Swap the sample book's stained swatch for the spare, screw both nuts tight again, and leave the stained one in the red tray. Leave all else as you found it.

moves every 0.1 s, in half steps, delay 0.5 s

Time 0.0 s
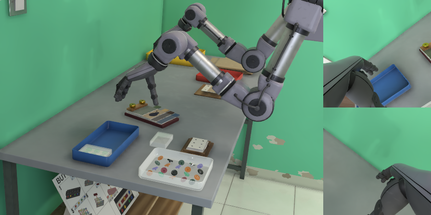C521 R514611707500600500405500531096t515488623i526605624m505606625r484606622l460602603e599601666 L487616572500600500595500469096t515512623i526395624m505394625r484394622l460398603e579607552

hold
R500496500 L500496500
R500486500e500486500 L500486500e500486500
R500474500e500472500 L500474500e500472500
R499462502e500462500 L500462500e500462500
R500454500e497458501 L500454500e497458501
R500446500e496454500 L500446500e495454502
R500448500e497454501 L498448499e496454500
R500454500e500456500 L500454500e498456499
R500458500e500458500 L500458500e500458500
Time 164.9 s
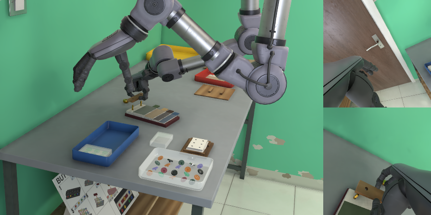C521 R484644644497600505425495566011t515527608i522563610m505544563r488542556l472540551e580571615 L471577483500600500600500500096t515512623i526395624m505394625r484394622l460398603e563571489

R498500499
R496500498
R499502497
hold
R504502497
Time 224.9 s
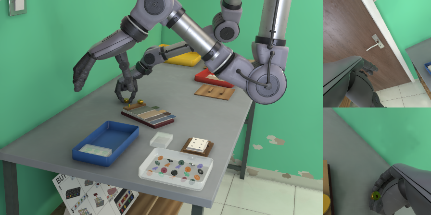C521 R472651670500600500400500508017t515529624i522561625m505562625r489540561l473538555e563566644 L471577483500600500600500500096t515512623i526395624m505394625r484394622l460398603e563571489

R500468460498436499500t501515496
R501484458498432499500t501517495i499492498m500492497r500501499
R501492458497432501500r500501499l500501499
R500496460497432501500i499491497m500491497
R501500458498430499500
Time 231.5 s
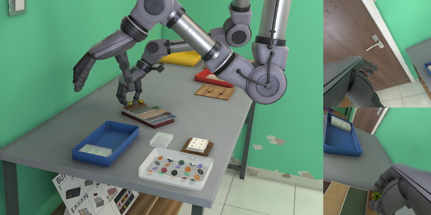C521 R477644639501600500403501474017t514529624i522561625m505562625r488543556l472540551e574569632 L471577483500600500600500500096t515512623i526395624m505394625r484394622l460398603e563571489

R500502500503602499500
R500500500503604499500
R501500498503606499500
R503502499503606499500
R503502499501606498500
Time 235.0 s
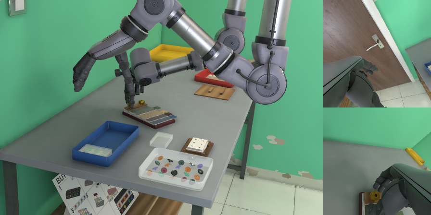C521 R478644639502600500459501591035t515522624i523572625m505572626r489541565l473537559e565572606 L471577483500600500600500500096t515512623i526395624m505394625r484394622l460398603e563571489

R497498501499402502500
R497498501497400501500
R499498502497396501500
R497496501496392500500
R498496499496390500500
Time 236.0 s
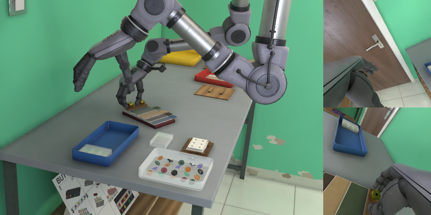C521 R479644639500600501427501431035t515522624i523572625m505572626r489540566l473537559e568567641 L471577484500600500600500500096t515512623i526395624m505394625r484394622l460398603e563571489

R496496498499390497500
R498498499499390497500
R496498498500390496500
R498498499502390496500
R497496496501402498500
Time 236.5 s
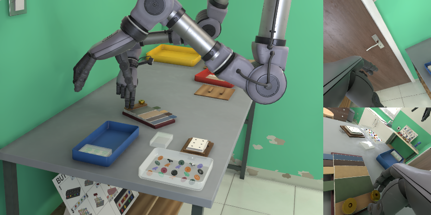C521 R478644639499600501517501401035t515522624i523572625m505572626r489540566l473537559e540564638 L471577483500600500600500500096t515512623i526395624m505394625r484394622l460398603e563571490

R499498497501442498500
R500498500
hold
hold
Rt500502500i500498500m500497500
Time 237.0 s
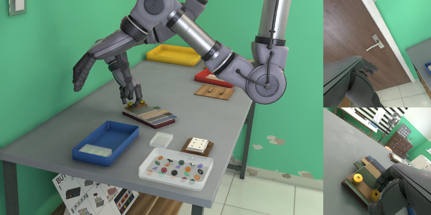C521 R478644639499600499590500457035t515522624i523572625m505572626r489540566l473537559e519557623 L470577483500600500600500500096t515512623i526395624m505394625r484394622l460398603e563571490

R502502501502500501500t500505500i500495500m500494500
hold
Rt500504500i500495500m500494500
Rt500504500i500495500m500494500
Rt500504500i500495500m500494500
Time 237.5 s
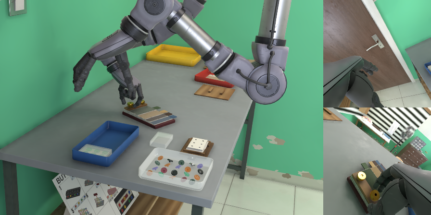C521 R478644639500600500594500465035t515522624i523572625m505572626r489540566l473537559e518557621 L471577483500600500600500500096t515512623i526395624m505394625r484394622l460398603e563571489

Rt500504500i500495500m500497500
Rt500499500i500499500m500498499
Rt500506499i500496499m500496498r500500499l500500499
Rt501512496i499493497m500492496r500500497l500500497
Rt501517495i499491497m500491496
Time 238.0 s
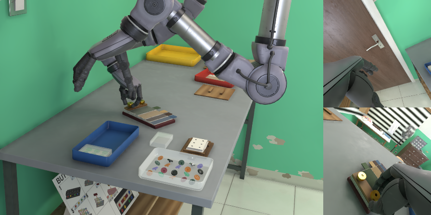C521 R478644639500600500594500465020t515528624i522565626m505563626r489540566l473537559e518558621 L471577483500600500600500500096t515512623i526395624m505394625r484394622l460398603e563571489

R497498501500506500500r500500497
R498498499500544500500t501516495i499491497m500491496r500500497l500500498
R500500500500586500500t502516495l500500498
R503500504500608500500m500491497r500500497l500500498
R502500501500614500500i499492498r500501497l500500498
R503500499499612502500
R503500499497612501500r500501498l500501498
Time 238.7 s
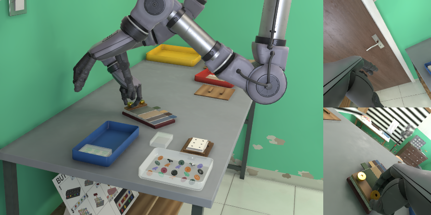C521 R478644638500600500588500453017t514530624i522563625m505562625r489540562l473537556e519558623 L471577483500600500600500500096t515512623i526395624m505394625r484394622l460398603e563571489

R503500499496612503500
R503500499499614502500r500501498l500501498
R504500497499612502500
R504500497498612504500
R504500497500614504500t503517495r500501499l500501499
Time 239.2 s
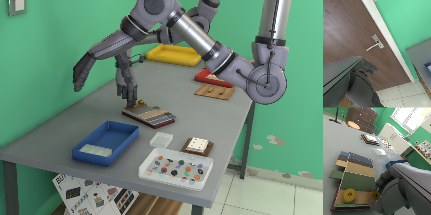C521 R478644639501600502510502401017t514530624i522562625m505561626r488541558l473538553e541564638 L471577483500600500600500500096t515512623i526395624m505394625r484394622l460398603e563571489

R504500497501612503500
R502500496501608503500
R502500496501602503500
R500500496501600503500
R500500496502596501500
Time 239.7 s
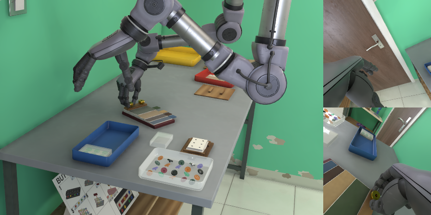C521 R478644639501600501420501440017t515530624i522563625m505561626r488542556l473539551e569567639 L471577484500600500600500500096t515512623i526395624m505394625r484394622l460398603e563571489

R499500497502600501500
R499500497502606501500
R499500497504610500500
R499500497504614500500
R499500497502614501500
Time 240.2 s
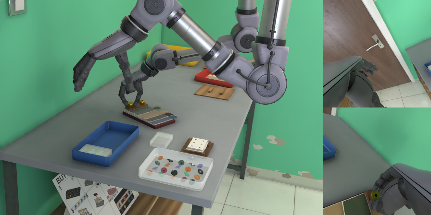C521 R478644639501600499404501528017t515530624i522563625m505561626r488543555l472539551e577571619 L471577483500600500600500500096t515512623i526395624m505394625r484394622l460398603e563571489

R498500499502612501500
R498500499501614498500
R499500497501612498500
R501500498501612498500
R500500500501614498500
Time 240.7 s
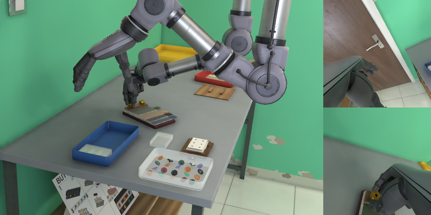C521 R478644638500600499470500595017t515530624i522563625m505561626r488543555l472539551e564572605 L471577483500600500600500500096t515512623i526395624m505394625r484394622l460398603e563571490

R500500500499614497500
R500500500499610497500
R501498498499592497500
R501498498499552497500
hold
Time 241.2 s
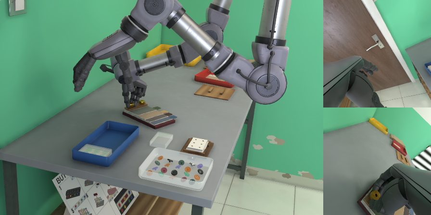C521 R478645638499600501566500575017t515530624i522563625m505561626r488543555l472539551e536567605 L471577483500600500600500500096t515512623i526395624m505394625r484394622l460398603e563571489

hold
Rt502512497i500494498m500494498l500501500
hold
Rt501507498i500497499m500497499
R500498500500498500500t500501500i500499500m500499500l500499500
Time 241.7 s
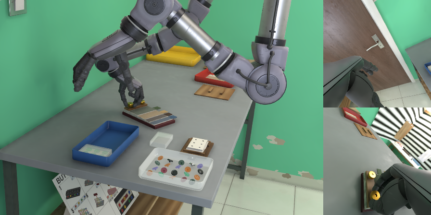C521 R478644638500600501598499522017t515530624i522563625m505561626r488543555l472539551e522561612 L471577483500600500600500500096t515512623i526395624m505394625r484394622l460398603e563571489

R500498500500490500500t500500499i500501500m500501500
R500498500500476500500t500499500
R500498500499452502500i500501500m500501500
R500498500499422502500t500499500i500501500m500501499
R501500498500400500500t500496500i500504500m500504499
R499502497500392500500t500492500i501508500m500510499r500498504l500499504
R501502498502390501500t500494500i501507500m500508500r500497506l500499506
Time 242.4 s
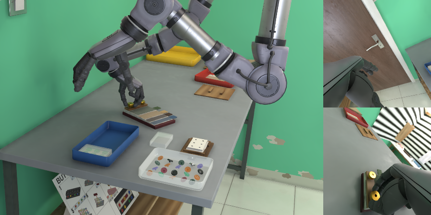C521 R478644638501600500595499530021t515528624i522564625m505563626r488543555l472539551e524561611 L471577483500600500600500500096t515512623i526395624m505394625r484394622l460398603e563571489

R503500499502390501500t500497500i500504500r500498508l500499506
R503500499502392501500l500499505
R500500500499392502500t500501500r500500504
R500500500499392502500r500500503
R500500500499392502500l500500501
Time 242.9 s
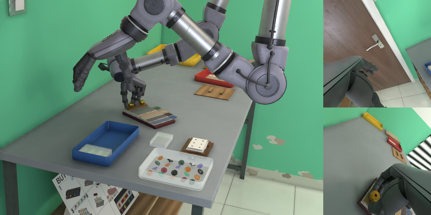C521 R478644638501600499539500592035t515521624i523571626m505571625r488541559l473538554e544569604 L471577483500600500600500500096t515512623i526395624m505394625r484394622l460398603e563571489

R500500500499394502500
R500500500499394502500
R502500501498396504500
R501500503496398503500
R499500502497400501500
